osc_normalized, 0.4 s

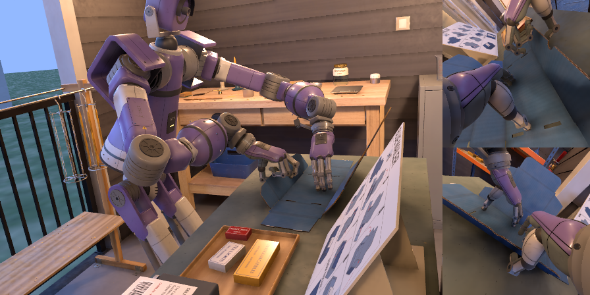R 438 -80 36, 22 8 -97, 98 3 22, 30, tips 15 16 107, 16 78 108, 6 44 74, -10 40 66. L 539 -1 15, 12 -1 -99, -8 100 -2, 96, tips 15 10 123, 21 -106 124, 6 -102 125, -13 -107 122. Base. Camera 763 -1093 468, -43 86 -28, 90 41 -11

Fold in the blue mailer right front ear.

[0.045, -0.148, -0.046, 0.275, 0.117, 0.108, 0.03, 0.000, -0.059, 0.092, -0.005, 0.063, 0.098, 0.000, 0.000, 0.000, 0.000, 0.000, 0.000, 0.002, 0.057, 0.004, -0.005, -0.001, 0.034, -1.00, -0.001, 0.028, -0.008, 0.000, 0.000, 0.000, -0.008, -0.023, 0.000, 0.000, 0.000, 0.000, 0.000, 0.000, 0.000]
